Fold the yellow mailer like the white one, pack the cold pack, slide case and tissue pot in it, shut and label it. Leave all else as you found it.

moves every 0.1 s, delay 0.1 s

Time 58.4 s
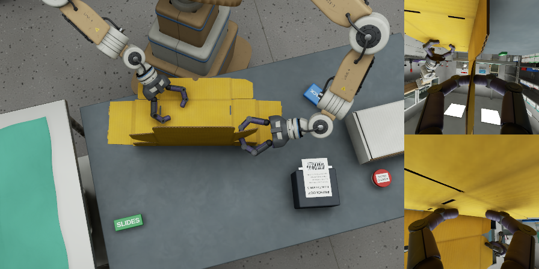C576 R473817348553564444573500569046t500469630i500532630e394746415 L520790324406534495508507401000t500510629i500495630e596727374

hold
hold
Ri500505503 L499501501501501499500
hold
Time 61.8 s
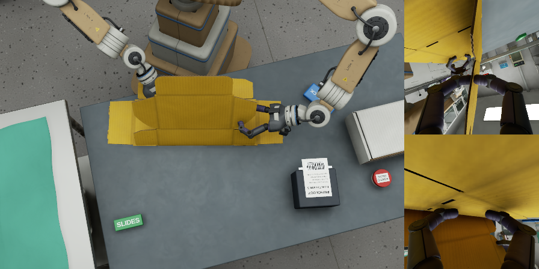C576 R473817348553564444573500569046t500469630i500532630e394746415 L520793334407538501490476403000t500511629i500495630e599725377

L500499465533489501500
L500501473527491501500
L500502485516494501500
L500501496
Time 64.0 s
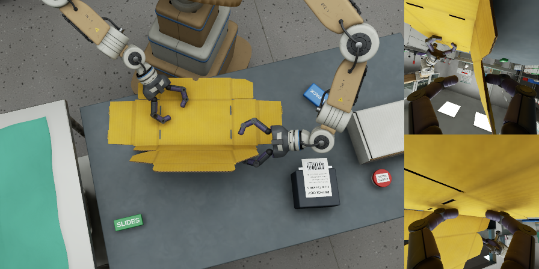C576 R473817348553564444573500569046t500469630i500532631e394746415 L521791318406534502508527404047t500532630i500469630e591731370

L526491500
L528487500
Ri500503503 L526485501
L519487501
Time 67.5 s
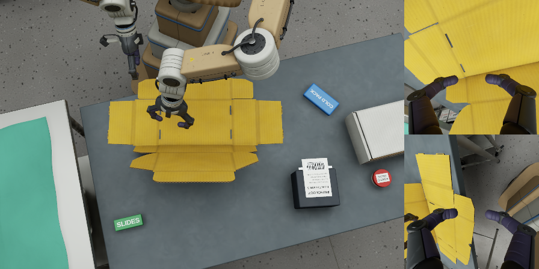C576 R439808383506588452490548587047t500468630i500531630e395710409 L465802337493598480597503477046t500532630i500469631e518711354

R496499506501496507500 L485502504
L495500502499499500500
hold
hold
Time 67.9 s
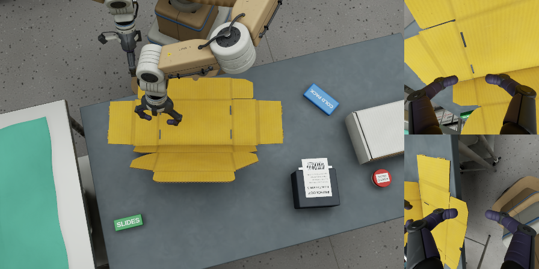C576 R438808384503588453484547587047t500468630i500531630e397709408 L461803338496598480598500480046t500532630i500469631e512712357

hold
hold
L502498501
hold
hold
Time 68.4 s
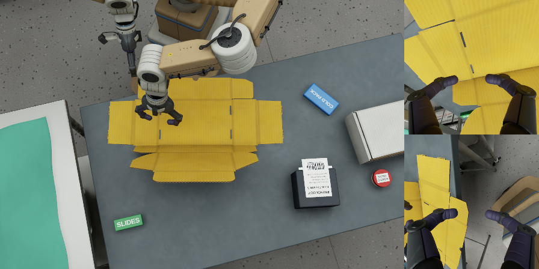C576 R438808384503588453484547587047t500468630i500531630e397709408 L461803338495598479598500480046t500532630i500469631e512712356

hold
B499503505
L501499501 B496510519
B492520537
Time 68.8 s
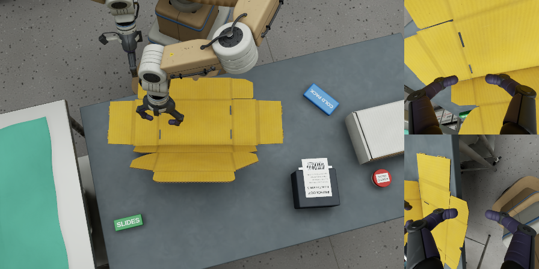C576 R440808383504588453483547587047t500468630i500531630e398709408 L463803337496598479598500481046t500532630i500469631e514712357

B488527550
B487530554
L502498502500500500500 B488526548
B492518534
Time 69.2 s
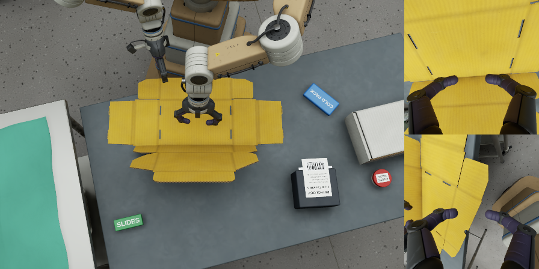C576 R464808379510588454470546583047t500468630i500531630e417709397 L495803336498598479600501496046t500532630i500469631e539712362

B496509516
hold
R498499501
hold
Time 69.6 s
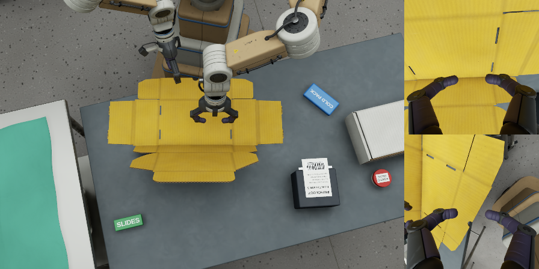C576 R470808378512588455467547582047t500468630i500531630e425709393 L502803337500598479600500500046t500532630i500469631e549712366

hold
hold
hold
hold
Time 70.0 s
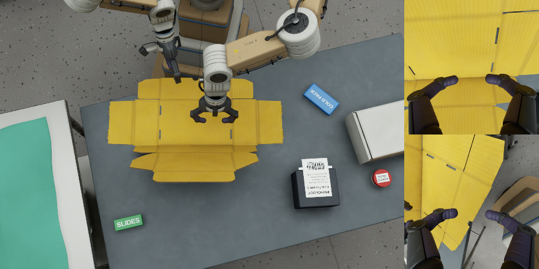C576 R471808378512588455467547582047t500468630i500531630e426709393 L503803337500598479600500500046t500532630i500469631e549712366

L500507501
L501517501
R501499501 L501525501
L500528501
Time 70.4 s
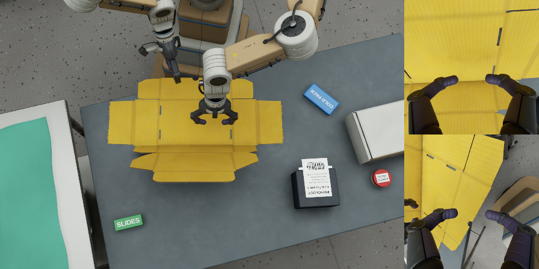C576 R471808378512588455467547582047t500468630i500531630e426709393 L503810337500598479600500500046t500532630i500469631e548717366

L500526502
R501498501500499500500 L500520502
L500513501
R500499501 L501508501
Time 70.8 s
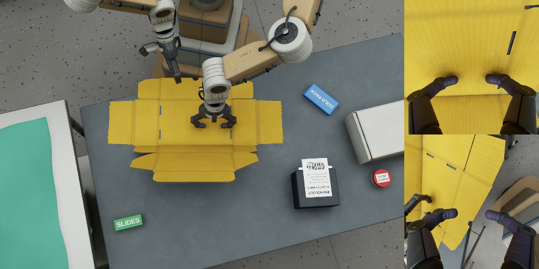C576 R471808378512588455466546582047t500468630i500531630e426709393 L503818337500598479600500500046t500532629i500469630e547722366

Lt500500501
Lt500500502
Lt500500503i500500503
Li500499504
hold
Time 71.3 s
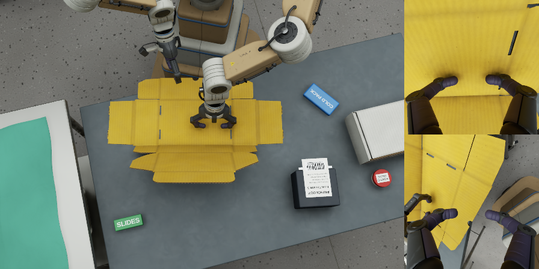C576 R471808378512588455466546582047t500468630i500531630e425709393 L503819337500598479600500500046t500532628i500469628e547723367

Lt500500503i500499504
Lt500500504i500499505
R501499501
Lt500501504
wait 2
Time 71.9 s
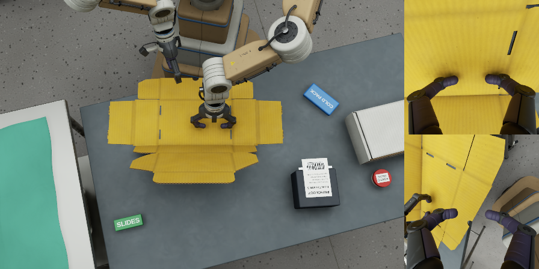C576 R471808378512588455466547582047t500468630i500531630e425709393 L503818337500598479600500500046t500532630i500469630e547723367

R500508500 Li500498504
R500519499
R500524497
R500524495
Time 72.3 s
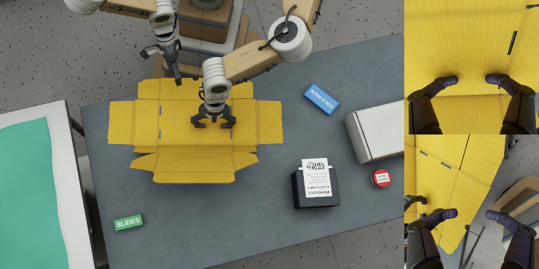C576 R471813378512588455466546582047t500468630i500531630e425713393 L503818337500598479600500500046t500532630i500469630e547723367

R500517490
R500506486500500499500e490508501 Li500497505
R500498485e487506502
R500492487e490501502
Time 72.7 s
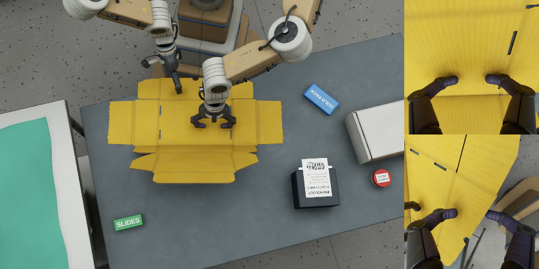C576 R471820372513588455466546582047t500468630i500531630e423720393 L503818337499598479600500500046t500532630i500469630e547723367

R500487492
R501484496 L502508501t500501503i500496504
R501484499
R500485499i500497499
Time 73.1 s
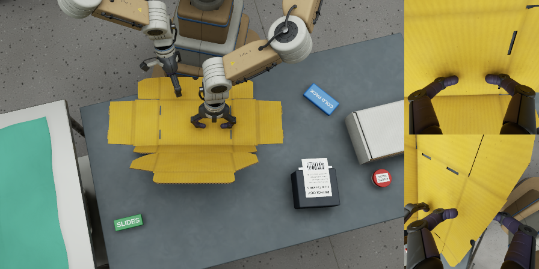C576 R471815369513588455467547582050t500468630i500534632e420718393 L503818337499598479600501500046t500532630i500469630e547723367

R500490499 Li500495504
Ri500495498 Lt500502503
Ri500494498
Ri500493497
R501496500
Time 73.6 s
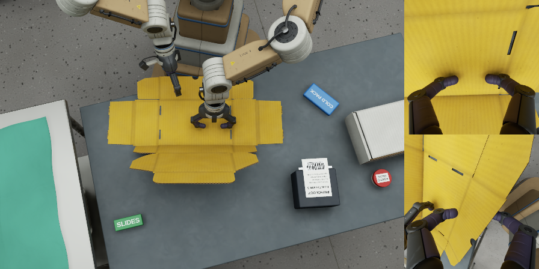C576 R471812369513588455467547582050t500468630i500535632e420716393 L503818337499598479600501500046t500532630i500469630e547723367

R501492498502500501500i500492496 Li500495504
R501487495503500501500 Li500494504
R501484491505500500500i500492496
R500482487506501500500
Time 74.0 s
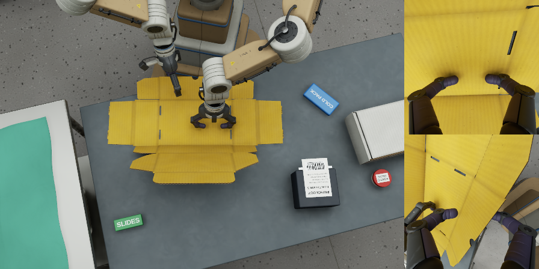C576 R471810368513589457466545583049t500468630i500533631e420713394 L503818337500598479600500500046t500532630i500469630e547723367

R500483484506500500500i500492497
R500485483506500500500 Lt500502502
R499488481506500498500
R497491480506500495500i500492497
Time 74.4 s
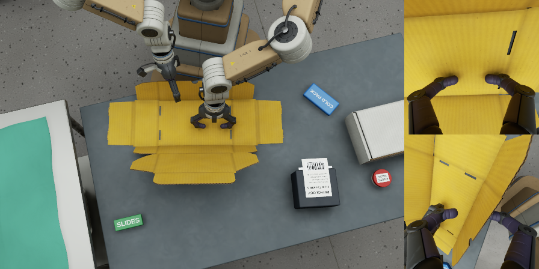C576 R471804362513592464467538586048t500468630i500532630e418708394 L503818337500598479600501500046t500531630i500469630e547723367

R496494479505504494500 Lt500501502
R495497478504508495500i500493498 Li500494505
R496500477505510496500
R497503477505509497500 Li500494505
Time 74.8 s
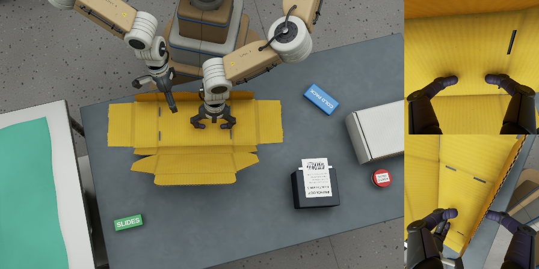C576 R470802353518594470474533591046t500468630i500531630e415709395 L502818337499598479600501501046t500531630i500468630e547723367

R498506479503506499500
R499509480503503500500i500495499
R500511483502501500500
R500511485501500500500i500496500 Li500494505
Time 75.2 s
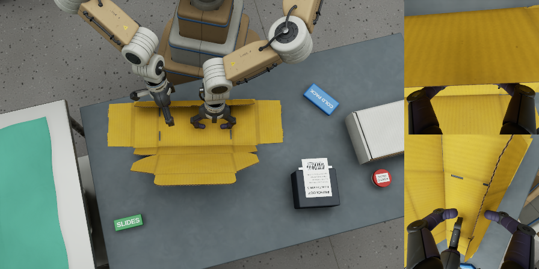C576 R469805343518595476484527595045t500468630i500530629e421714393 L503818337499598479600501501046t500531630i500468630e547723367

R500510490501500500500i500497500
R499508492
R500507495500500500500i500497502 L502508504501500499500
R500506496i500497504
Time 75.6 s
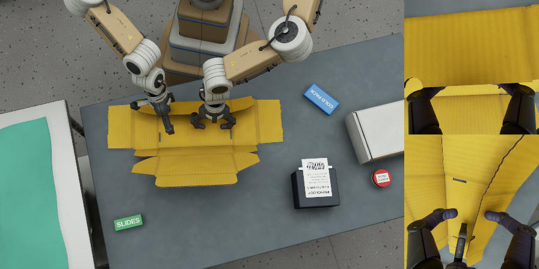C576 R469808340518596478484525596046t500468630i500530627e425716393 L503818336499598478600501501046t500531630i500468630e547723367

Ri500497505
Ri500498505
Ri500498506
Ri500498506
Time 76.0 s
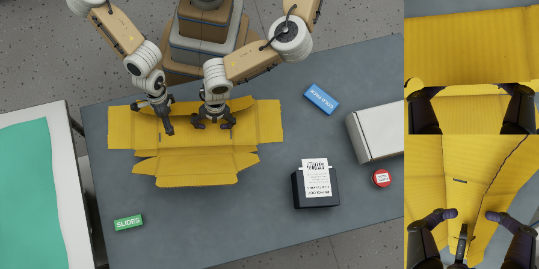C576 R469808340518596479484524596046t500468630i500531627e425716393 L503818336499598479600501501046t500531630i500468630e547723367

Ri500498507
Ri500499507
R500503501i500499507 Li500495505
R500500505i500499507
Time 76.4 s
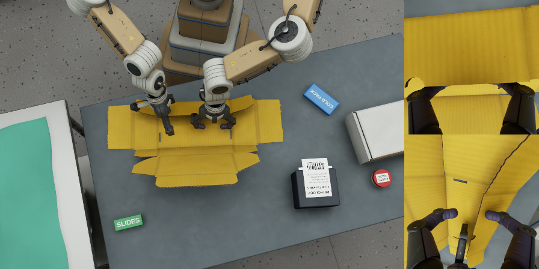C576 R469807340518596479484524596046t500468630i500530629e426716393 L503818336499598479600501501046t500531630i500468630e547723367

R500494513i500500506
R501489521i500502505
R501489527i500503503
R501491530i500502501e484488503
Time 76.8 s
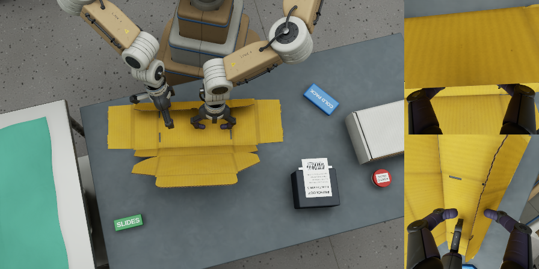C576 R469804345518596477484525595046t500468630i500530635e420713393 L503818336499598479600501501046t500531630i500468630e547723366

R501496531i500502499
R502500530i500501498
R501496527i500500496 Li500495506
R500488523
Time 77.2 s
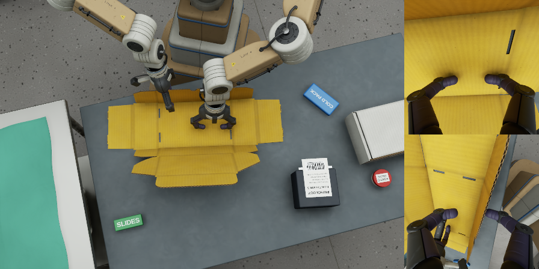C576 R469803358518596477484526595048t500468630i500532634e414710395 L503818336499598479600501501046t500531630i500468630e547723366

R496478518i500499497
R495473512 L502508504t500501502
R496481506i500500499
R499493502
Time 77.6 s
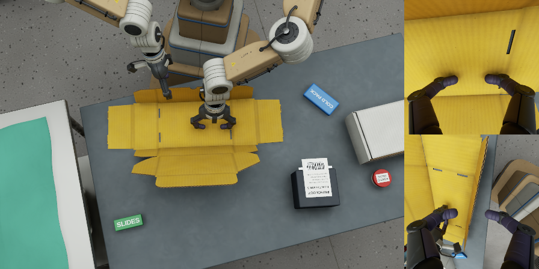C576 R468794364518596477484526595047t500468630i500531631e410704396 L502818336499598479600502501046t500531630i500468631e547723366

Lt500501502
hold
R500499502500501500500 L502507504500501498500t500503505i500489510
R495498504502507499500 L501503505501504498500t500510516i500479518
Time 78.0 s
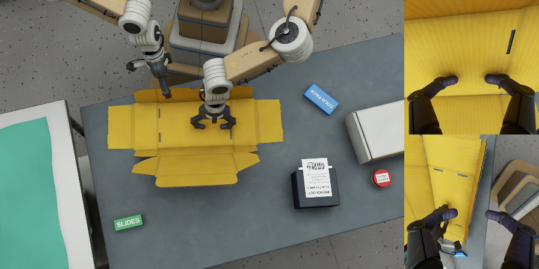C576 R467793364518596477484526595047t500468630i500531631e409703397 L502818336499598479600501501046t500531630i500468631e547723366

R489497506504514497500 L499497506501508499500t500531518i500463516
R482496509505523494500 L496491507502514499500t500536514i500463513
R475495512507530493500 L493488507502521499500t500540505i500463504
R472494513509534492500 L491485507502528500500t500532498i500486498e502483499
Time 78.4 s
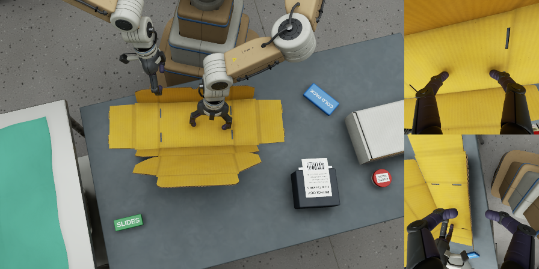C576 R461792367518596478511520597047t500468630i500531631e404703398 L500813338497598481599501486097t500553649i500439649e548719366

R472493515509535492500 L487477509502533503500t500508497i500500498
R473494516509535492500e471499516 L486475511502535503500t500494499i500505499
R472498516509535493500e474501516 L485476510501537504500t500490500
R471505515509536493500 L484476509499538505500
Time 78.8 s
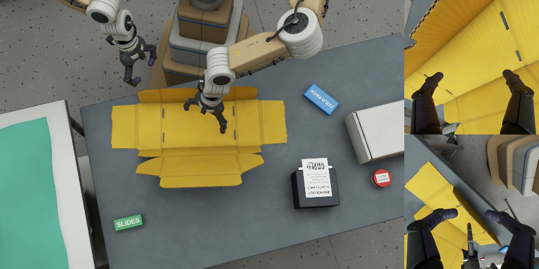C576 R449790373519596481560503580047t500468630i500531631e391704405 L494805341486598488580504441114t500567646i500436647e550711366

R471513514509536493500 L484477508498537505500
R472517514510535494500 L485478508497536506500
R471519514510536494500 L485478509497537507500
R473519514509535494500 L486479509496536507500
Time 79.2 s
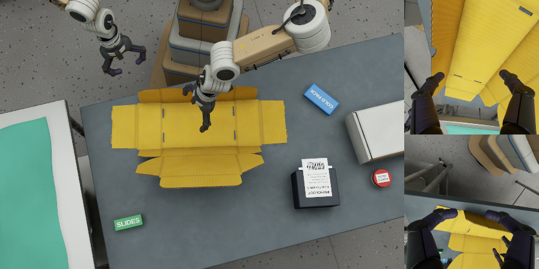C576 R436796379520597484592487537047t500468630i500531631e379709412 L487795345473596496536506407108t500563646i500438647e553704366

R475518513508533494500 L487479508495533507500
R479515511507527496500 L489483507495527506500
R486510508505518498500 L493488505497519505500
R493505505503510499500 L497493503499510503500
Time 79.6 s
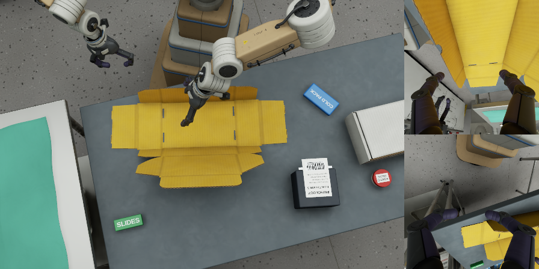C576 R425804384521597487597478489047t500468630i500531631e370717422 L480787348464593504489500401108t500563646i500438647e554699367

hold
hold
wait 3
R502498500 L503500501
hold
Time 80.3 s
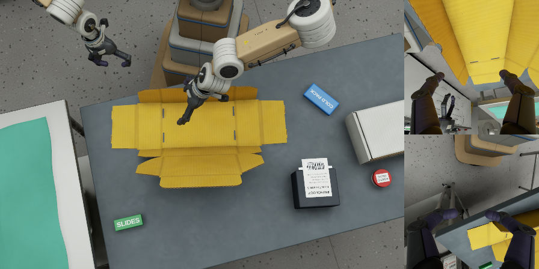C576 R424805384521597487597478486047t500468630i500531631e369717423 L480787348463593505487500401108t500563646i500438647e554699367

R502499501
hold
hold
B500499501
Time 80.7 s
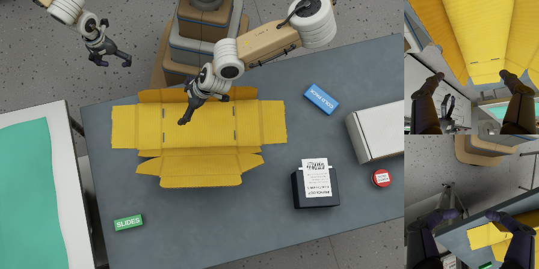C576 R425805384521597487597478487047t500468630i500531631e369717422 L481787348463593505487500401108t500563646i500438647e554699367

B504494511
B510485528
B516476544
B519472551
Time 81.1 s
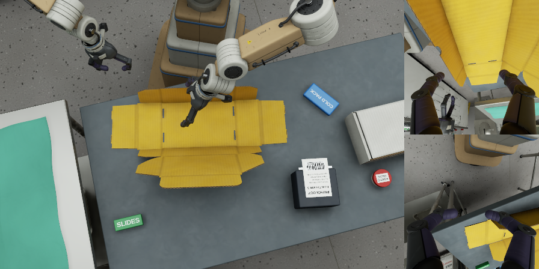C576 R425804379521597488597478492047t500468630i500531631e368717416 L483787346463593503492500400108t500563646i500438647e554699368

B518474548
B513481535
B506491516
hold
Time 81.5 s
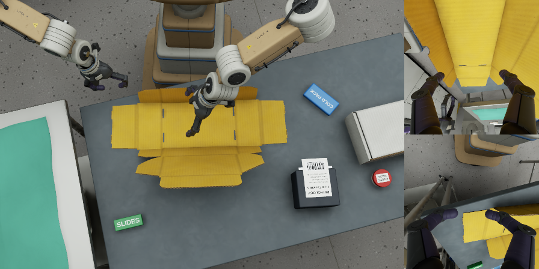C576 R423805365523597491597477504047t500468630i500531631e363717394 L484787339463593499504501400108t500563646i500438647e554699371

hold
hold
hold
hold
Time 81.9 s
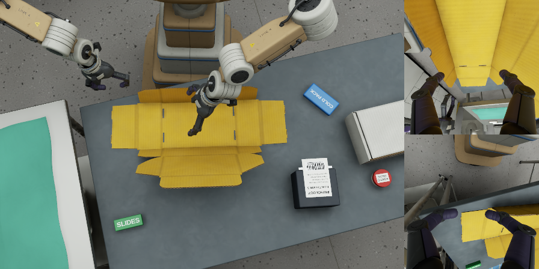C576 R424805366523597491597478504047t500468630i500531631e363717393 L485787340463593499504500400108t500563646i500438647e554699371

hold
hold
hold
hold
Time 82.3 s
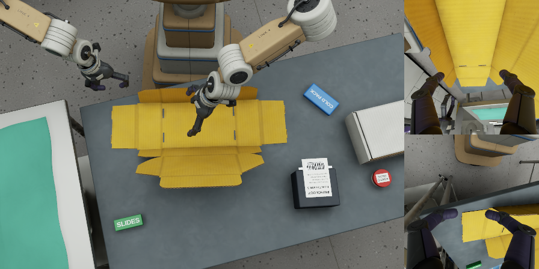C576 R423805365523597491597478504047t500468630i500531631e362717393 L485787340463593499504500400108t500563646i500438647e554699371

R502502501 L502506501
R504505501 L504514501
R505509501 L506523501
R506513501 L507530501
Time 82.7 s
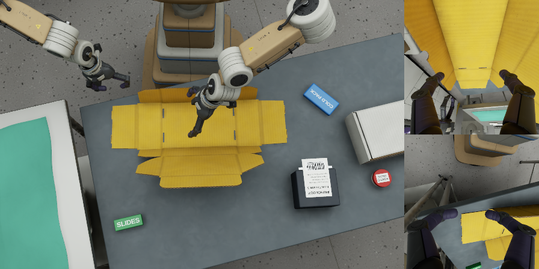C576 R424807365523597491597478504047t500468630i500531631e363718393 L486791340463593499504500400108t500563646i500438647e554701371

R507514501 L507533501499501500500
R507513502 L507533501
R506510501499501500500 L506526501
R504507501 L505518501
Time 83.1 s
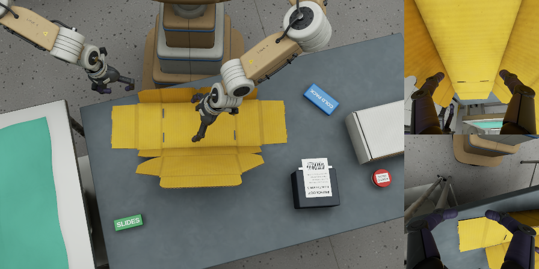C576 R427813366523597491597478504047t500468630i500531631e365722391 L488806340463593499503500400108t500563646i500438647e554710369

R503503502 L503508502
hold
hold
hold
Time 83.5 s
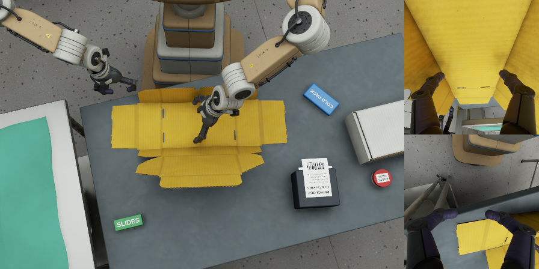C576 R428815366523597490597478503047t500468630i500531631e366724391 L489809340463593498503500400108t500563646i500438647e554714369

L501499501
L501500501
L501505501
L501510501
L501513501
L500512501
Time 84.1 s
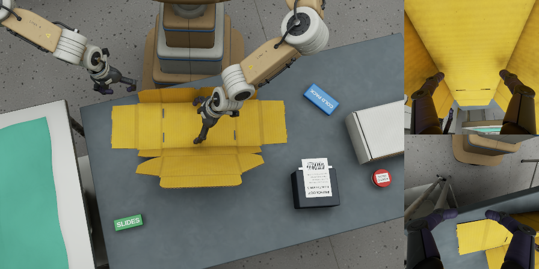C576 R428815366523597490597478503047t500468630i500531631e366724391 L489812340463593499503500400108t500563646i500438647e554716369

L500509501
L501508502
R500499500 Li500502501
hold
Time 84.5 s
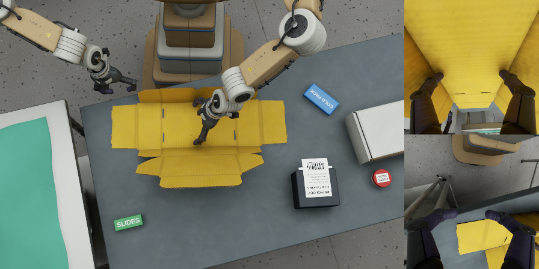C576 R428814366523597490597478503047t500468630i500531631e366724390 L489814339462593498504500400109t500562646i500436646e553718369

hold
Li500503502
hold
Li500504502
L501508503500500500500
R500499500
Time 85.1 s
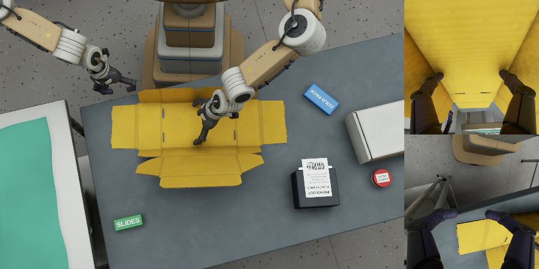C576 R427815366523597490597478503047t500468630i500531631e366724390 L489814339462593499503500400109t500562646i500436646e553718369

Li500505502
hold
hold
R510498501
R520498500 Li500505501
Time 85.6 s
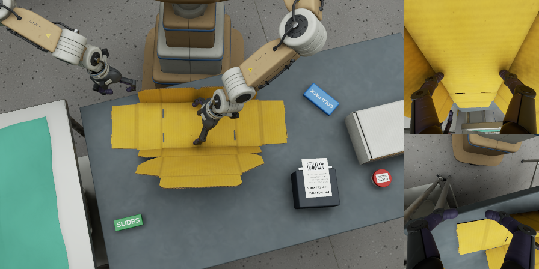C576 R427815366523597490597478503047t500468630i500531631e366724391 L489814339462592499503500400109t500563646i500437646e553718369

R525499495
R523499488 Li500506501
R515498478500500501500 Li500506502
R508498470500500502500
